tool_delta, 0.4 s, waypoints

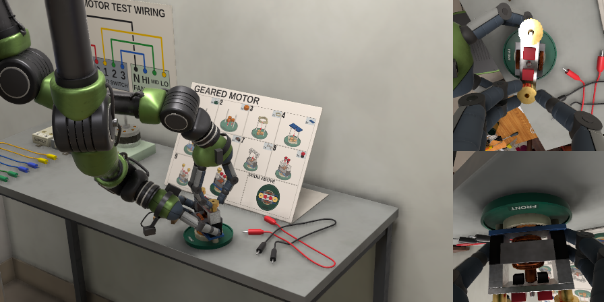R -78 809 1485, 73 59 34, -42 0 91, 83, tips 0 -51 145, 12 49 146, -12 50 146. L -54 737 1455, -2 100 -1, 92 2 40, 16, tips 0 17 145, 12 -16 147, -12 -16 146. Base. Camera 855, -1 39 92, 100 4 0

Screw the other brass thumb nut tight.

R500500500500500500485t500531497i500475498m500475498 L500500500499499534485t500491497i500508497m500508497 B500500500
